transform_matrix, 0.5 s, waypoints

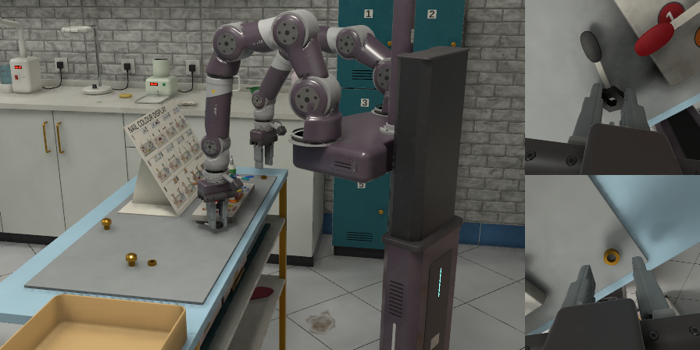R 540 -165 62, 1 0 -100, 7 -100 0, 44. L 328 269 36, 1 0 -100, -32 -95 0, 23. Base. Camera -841 1406 698, 63 -71 -31, -75 -66 -1
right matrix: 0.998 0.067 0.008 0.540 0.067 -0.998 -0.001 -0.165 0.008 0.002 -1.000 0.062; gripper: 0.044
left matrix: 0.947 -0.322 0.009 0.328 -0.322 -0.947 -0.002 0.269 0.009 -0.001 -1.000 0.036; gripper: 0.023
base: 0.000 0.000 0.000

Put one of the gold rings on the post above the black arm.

right matrix: 0.997 0.081 0.014 0.539 0.081 -0.997 -0.007 -0.165 0.013 0.008 -1.000 0.063
left matrix: 0.947 -0.322 0.008 0.319 -0.322 -0.947 -0.002 0.286 0.008 0.000 -1.000 0.154; gripper: 0.017
